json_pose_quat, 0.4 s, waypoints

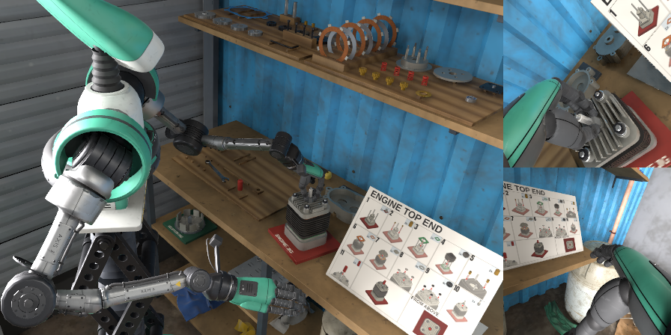R 383 -293 165, 51 29 -81, 84 -38 39, 96, tips 15 -21 118, 21 115 119, 4 116 120, -12 116 116, -28 111 97. L 558 108 183, 3 2 -100, -97 -24 -4, 11, tips 18 -33 125, 24 -58 126, 6 -60 126, -10 -43 56, -22 -42 51. Base. Camera 185 -1098 1038, 13 84 -52, 99 -12 5
{"right": {"position": [0.383, -0.293, 0.165], "rotation": [0.033, 0.772, 0.557, 0.304], "gripper": 0.096, "thumb": [0.015, -0.021, 0.118], "index": [0.021, 0.115, 0.119], "middle": [0.004, 0.116, 0.120], "ring": [-0.012, 0.116, 0.116], "little": [-0.028, 0.111, 0.097]}, "left": {"position": [0.558, 0.108, 0.183], "rotation": [0.019, -0.789, 0.614, -0.006], "gripper": 0.011, "thumb": [0.018, -0.033, 0.125], "index": [0.024, -0.058, 0.126], "middle": [0.006, -0.060, 0.126], "ring": [-0.010, -0.043, 0.056], "little": [-0.022, -0.042, 0.051]}, "base": [0.000, 0.000, 0.000]}

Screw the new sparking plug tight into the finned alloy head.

{"right": {"ring": [-0.012, 0.115, 0.117], "little": [-0.028, 0.113, 0.096]}, "left": {"position": [0.559, 0.109, 0.182], "rotation": [0.019, -0.706, 0.708, -0.008], "gripper": 0.000, "thumb": [0.015, -0.055, 0.117], "index": [0.021, -0.045, 0.121], "middle": [0.006, -0.048, 0.120], "ring": [-0.010, -0.044, 0.056], "little": [-0.021, -0.041, 0.051]}}
